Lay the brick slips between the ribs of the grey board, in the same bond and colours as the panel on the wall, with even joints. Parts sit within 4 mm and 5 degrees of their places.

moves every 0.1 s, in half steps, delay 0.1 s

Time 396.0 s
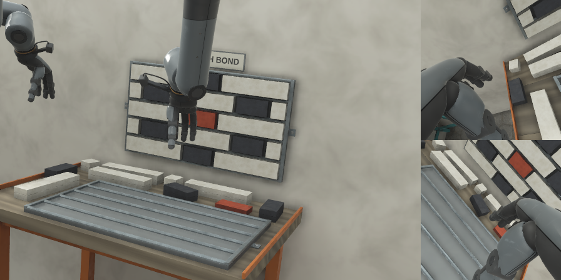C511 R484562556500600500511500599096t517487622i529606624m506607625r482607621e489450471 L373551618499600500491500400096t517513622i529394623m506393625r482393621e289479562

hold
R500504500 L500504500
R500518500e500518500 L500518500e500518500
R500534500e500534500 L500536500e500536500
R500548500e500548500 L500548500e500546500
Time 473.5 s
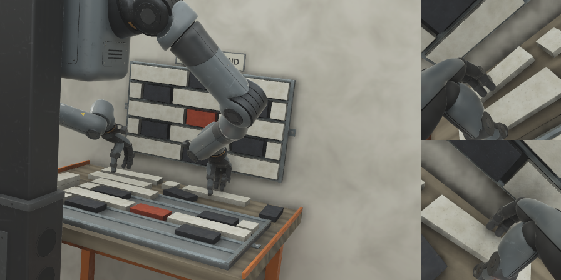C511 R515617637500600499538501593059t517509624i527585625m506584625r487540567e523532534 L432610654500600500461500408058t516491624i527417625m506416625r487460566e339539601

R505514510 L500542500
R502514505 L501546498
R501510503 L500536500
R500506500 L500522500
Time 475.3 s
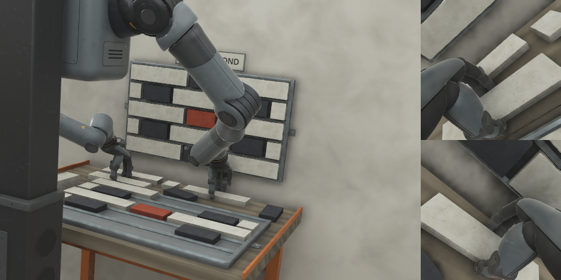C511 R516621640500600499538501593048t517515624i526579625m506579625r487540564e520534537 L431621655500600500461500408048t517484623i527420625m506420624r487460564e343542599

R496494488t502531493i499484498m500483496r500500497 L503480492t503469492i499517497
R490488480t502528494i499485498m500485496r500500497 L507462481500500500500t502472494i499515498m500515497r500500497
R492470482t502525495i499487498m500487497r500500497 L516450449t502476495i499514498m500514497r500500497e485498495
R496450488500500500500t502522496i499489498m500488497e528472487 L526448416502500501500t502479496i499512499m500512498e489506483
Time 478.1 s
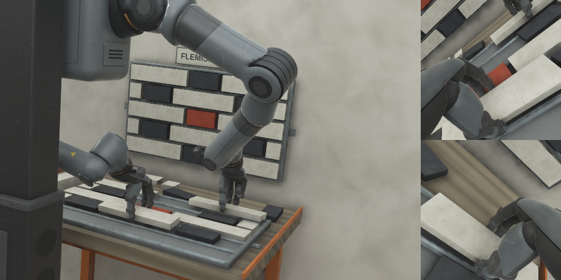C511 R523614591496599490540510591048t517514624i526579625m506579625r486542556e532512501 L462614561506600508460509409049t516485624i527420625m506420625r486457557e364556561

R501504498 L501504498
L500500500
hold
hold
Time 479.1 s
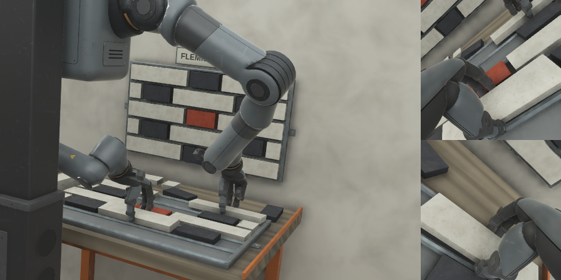C511 R524616590497599490540510591048t517514624i526579625m506579625r486542556e532513501 L462615561506600508459509409049t516485624i527420625m506420625r486457557e364556561

R497500501t500511499i500495500m500494499 L498502499t501489499i500505499m500505499
Rt501500500i500499500m500499500 Lt500501500i500501500m500501500
R498494499t500499500i500501500m500501500 L499494497i500499500m500499500
R498486499t500499500i500502500m500502500 L499484497t500501500i500498500m500498500
R498476499t500499500i500503500m500502500 L496472499t500501500i500498500m500498500
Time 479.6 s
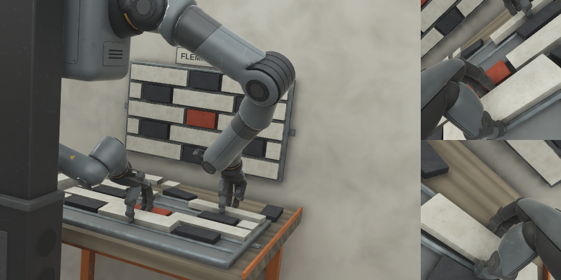C511 R523616591497599491540510591051t517512624i527580625m506580625r486542556e532514501 L462615561506600508460510409052t516487624i527419625m506419625r486457557e364556561

R497472503t500497500i500504500m500504500r500499504 L490462505t500504500i500497500m500497500r500501503
R485468518r500499505 L469458521499510502500t501504500i500498500m500498500r500502506e459498530
R473464535i500501500r500499505 L445460540499522502500t501502500i500499500r500503507e430492558
R457468555500498500500r500499506 L422468557499536502500r500501506e398476582
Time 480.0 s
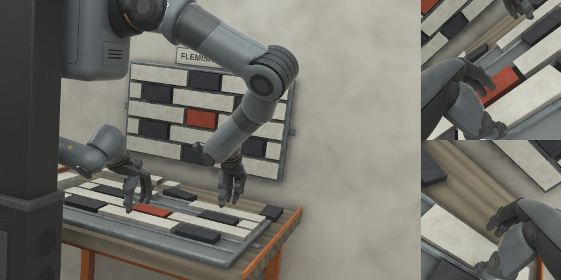C511 R522610592497600491540510591056t517510624i527583625m506583625r487541559e533511501 L459608562506600507457509410057t516490624i527417625m506416625r487458559e360556564

R446476568503498499500r500499505 L408476567499546502500r500501504e381454600
R441484574r500499504 L405484570501552504500r500500503e380428610
R441490574503500499500r500500502 L408488567501556504500e387406606
R444494573504498499500 L411494564499558504500e399388598
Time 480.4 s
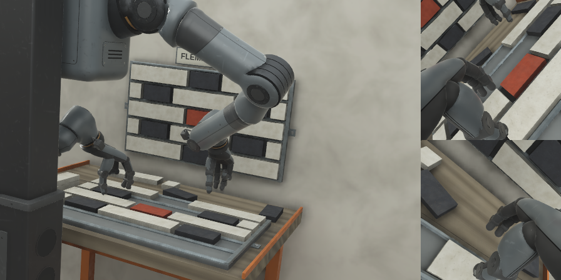C511 R511604606497600492540509591057t517509624i527583625m506584625r487540565e532517510 L441602575506600505430508429057t517490624i527416625m506416625r487460566e336546584

R442498573504498499500t500501500 L414498561499560504500e414376584
R441500574505498498500 L414500561498560506500e433370567
R441502574505498498500 L414502561498558506500e451374553
R441506574 L414506562499558504500e469382544
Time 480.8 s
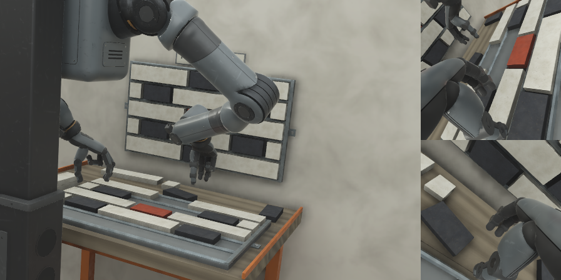C511 R499604622498600494539506592057t517510624i527583625m506584625r487540566e527528523 L422601588505600502406505467057t517490624i527416625m506416625r487460566e317520602

R441508574504498499500 L412510562499558504500
R444510573 L406512566498558506500
R444514571504500499500e454522568 L405516570498556506500
R448516566504500499500 L407520570501548504500
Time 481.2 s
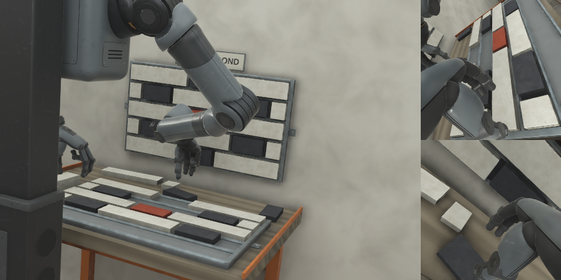C511 R486606639499600497537503593057t517510624i527583625m506584625r487540566e517536538 L403602601503600500401503510057t517490624i527416625m506416625r487460566e312496611

R456516557 L411524564501540504500
R466514541503498499500 L430524547499528504500
R478510526 L455520531499518504500
R491506512 L478512513
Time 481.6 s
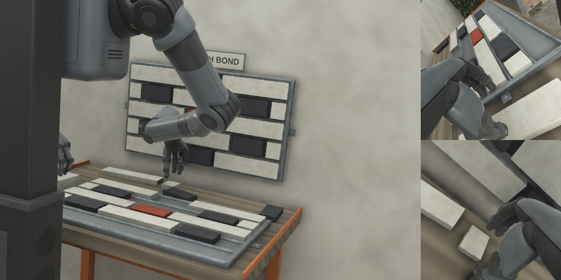C511 R476609651500600499537502593057t517510624i527583625m506584625r487540566e508539550 L385606614501600500408501539057t517490624i527416625m506416625r487460566e314487615

L494504504
hold
hold
hold
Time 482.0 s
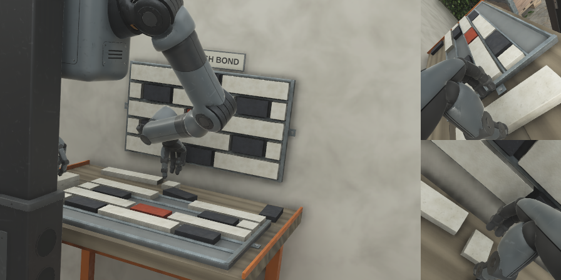C511 R475610653500600499537501593057t517510624i527583625m506584625r487540566e506539552 L382608616500600499410500543057t517490624i527416625m506416625r487460566e315487616

hold
hold
L502500501
hold
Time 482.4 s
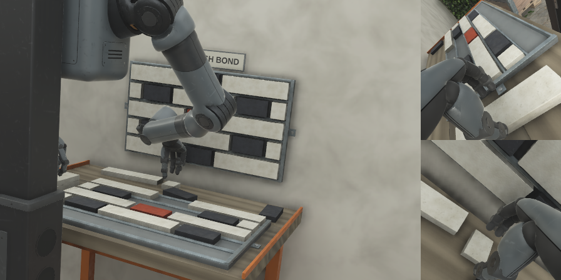C511 R475610653500600499537501593057t517510624i527583625m506584625r487540566e506539552 L382608616500600499409500542057t517490624i527416625m506416625r487460566e315487616

hold
hold
R504522512
R509544522 L500502500
R507546517 L500518500
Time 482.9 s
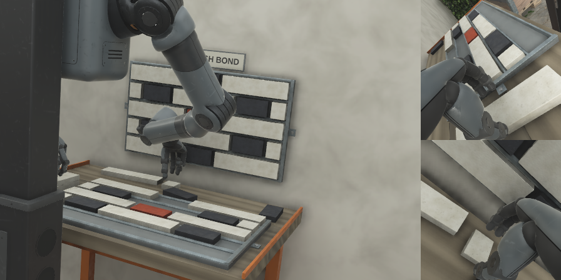C511 R475612654500600499537501593057t517510624i527583625m506584625r487540566e505539553 L382608616500600500409500542057t517490624i527416625m506416625r487460566e315487616

R502536505 L499532502
R500522500 L498536499
R499510497 L501530498
L501516498
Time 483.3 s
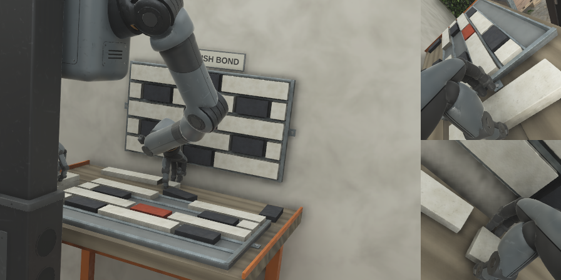C511 R476620656500600499537501593057t517510624i527583625m506584625r487540566e501541555 L382613616500600499409500542057t517490624i527416625m506416625r487460566e316492616

R500500500
hold
L500500500
Rt500503500i500498500m500497500 Lt500497500i500502500m500503500
R500500500t500505500i500496500m500495500 L500502500t500495500i500504500m500505500
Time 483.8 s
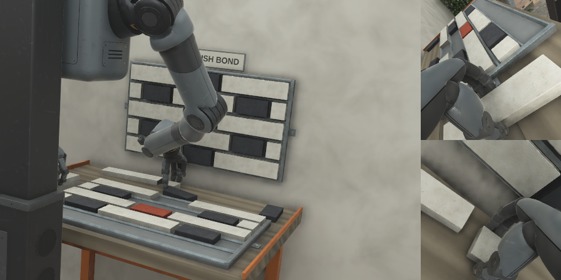C511 R476620656500600499537501593057t517510624i527583625m506584625r487540566e501541555 L382615616500600499409500542057t517490624i527416625m506416625r487460566e317494616

R500502500i500496500m500494500 Li500504500m500505500
Rt500504500i500495500m500494500 Lt500501500i500505500m500505500
Rt500506500i500498500m500497499 Lt500499500i500500499m500501500
Rt501520497i499492499m500491497r500500498 Lt501487498i500506499m500506498r500500499
Rt502532493i499486498m500486496r500500497 Lt502472495i499511499m500512497r500500497
Rt503535491i499484497m500484495 Lt503464491i499516498m500516495
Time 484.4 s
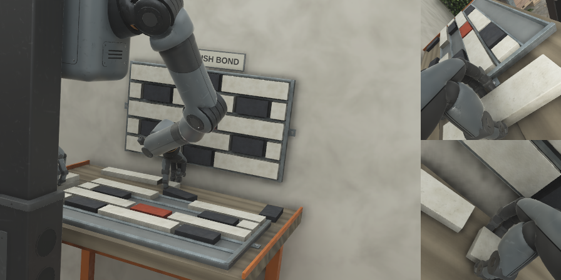C511 R476621656500600499537501593050t517513624i527580625m506579625r487540566e501541555 L382616616500600500409500542051t517488624i527420624m506420625r487460566e317494617

Ri499483497m500482495r500500497 Lt503467492r500500497
Rt503531493m500483496r500500497 Li499517497m500517495r500500497
R501496498t503528494i499486498m500485496 L503496499t503470493i499515497m500516496r500500497
R497482490t503525495i499487498m500487497r500500497e515494495 L503484499t503473494i499514498m500515496r500500497
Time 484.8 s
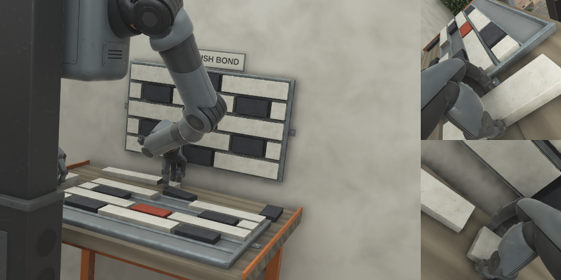C511 R476621656500600499537501593048t516515624i526579625m506579625r487540562e501541555 L382616616500600499409500542048t516485623i526421625m506421624r487460563e317494616

R495464483t502522496i499489498m500488497e526492486 L505470498t502476495i499512498m500513497r500500497
R501436473t502519497i499490499m500490498r500501497e539488474 L524462494500494500500t502478497i499510499m500511498
R512414462t502518497i499491499e552484461 L545458487499484502500t502480497i499509499r500499498
R526410439500502500500t502517497i499492499m500491498r500501498e563478442 L568462482499474502500t502482497m500510498r500499498
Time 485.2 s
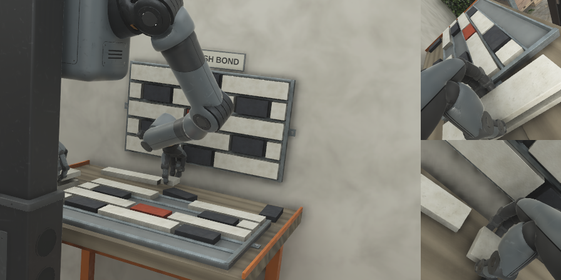C511 R476613653500600499537501593048t517514624i526579625m506579625r487541559e506539551 L384611616500600499409500541048t516486623i526421625m506421625r487460559e316490617

R538418414r500501498e568472423 L585470477499466502500i499508499
R544436395t502520497i499490499m500489498r500501499e568468405 L592476474499460502500t502483498m500509498r500499499
R547450387t502523496i499489498m500488497r500501499e561460396 L595482473499456502500t502481497i499509499m500510498
R547466381t502524495i499488498e552452391 L592488474499452502500t502479497i499510499m500511498r500498499
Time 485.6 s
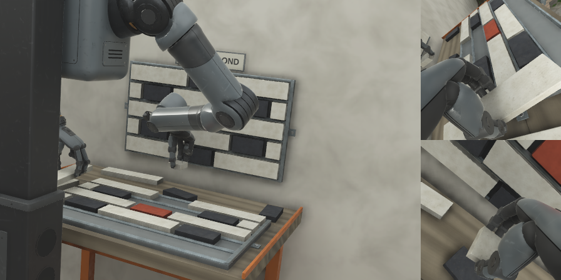C511 R483596636500600500538500593049t517514623i527579625m506579625r487542557e520534535 L401605612498600498402498518049t517486624i526421625m506421625r487459557e319491619

R548476379e546440389 L587490476499452502500t502477496i499511499m500512497e532558505
R550484380m500488497e537428390 L583492477499452502500e538564507
R550492378498502499500t502524496e530414394 L584494479499450502500e547572504
R550500378 L583498477499450502500t501478496e556578499
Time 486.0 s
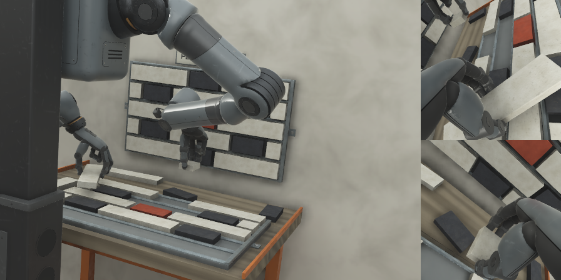C511 R494590610500600500538500593048t517514623i526579624m506579625r486543556e531521511 L420603607497600496402496482049t517486624i526421625m506421625r486457556e326504621

R550504380 L582498479501452503500e565578496
R550510380500500500500t502522496i499490499m500489497 L582500479501452504500e574580490
R550516380 L585502477499452502500t502479496i499510498m500511497e583580483
R547522381t502521497m500489498 L587504476499452502500e592578474
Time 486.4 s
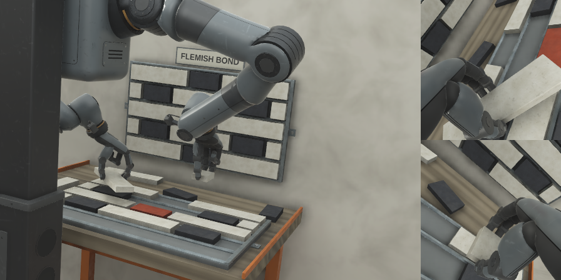C511 R505590584500600500539500592048t517514624i526579624m506579625r486543556e534498492 L438603602495600494415493447049t516486624i526421625m506421625r486457556e340520621

R546528383 L590504475499452502500e600572464
R546536383497502501500t502522497 L594508474499454502500e607564456
R546542383t502522496 L594512474501458503500e608554448
R544550390 L587512478501464503500e600540447
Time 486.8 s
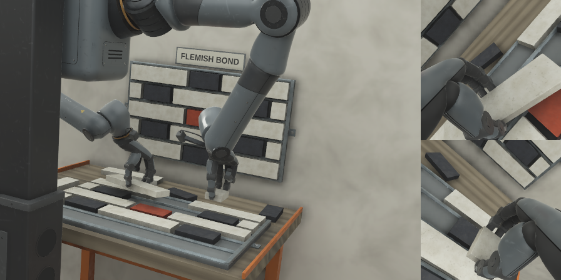C511 R515596558500600500539500592048t517514624i527579625m506579625r486543556e533479487 L458605597496600491440491421049t516486623i526421624m506421625r486457556e361536614

R539556404 L573512480499472502500e585526452
R528550429 L554512485499482502500e562516463
R516540457 L535510491500490500500e541508474
R507522481 L517506495501494498500e519502488
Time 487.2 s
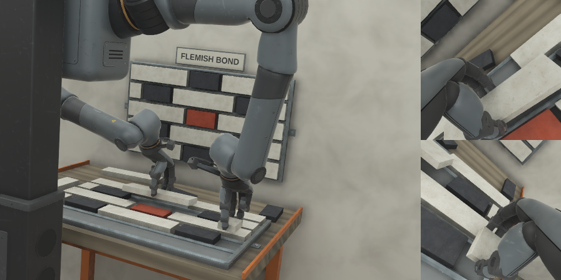C511 R524607537500600500539500592048t517514624i527579625m506579625r486543556e530480481 L474609593495599490458489410049t516486623i526421624m506421625r486457556e380542603

hold
hold
hold
R496508501 L500508500
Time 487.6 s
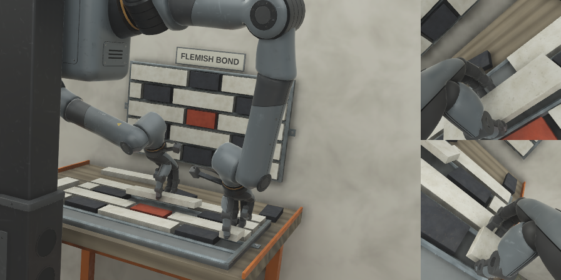C511 R525610535500600499539501592048t517514624i527579625m506579625r486543556e529482479 L476610592496599490461490409049t516486623i526421624m506421625r486457556e383543602

R492520499 L499520502501500503500
R494522500 L500522500
R497518501 L500516500
R498510499 L499510502
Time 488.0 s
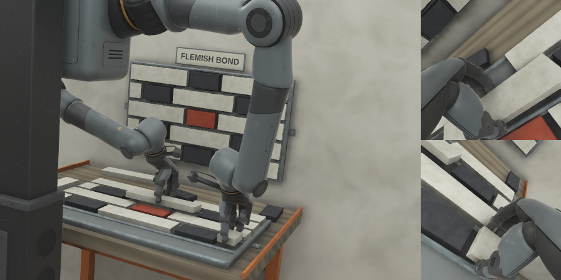C511 R524614535500600499539501592048t517514624i527579625m506579625r486543556e527486477 L476614593495599491461490409049t516486623i526421624m506421625r486457556e384543600

R498504499 L500504500
hold
hold
hold
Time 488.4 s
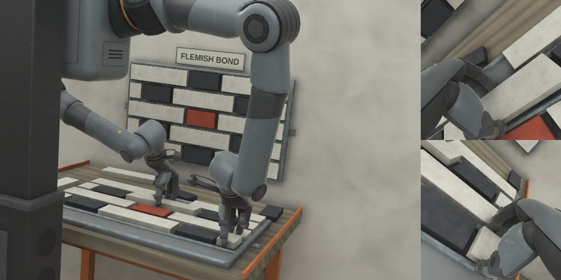C511 R524615535500600499539501592048t517514624i527579625m506579625r486543556e527488477 L476615593495599491461490409049t516486623i526421624m506421625r486457556e384543600

R500502500t501511499i500495500m500494499 L497500501t501489499i500505500m500506499
Rt500499500i500499500m500499500 Lt500499500i500501500m500501500
R498496499i500501500m500501500 L500496500t500501500i500499500m500499500
R500488500t500499500i500502500m500502500 L500488500t500501500i500498500m500498500
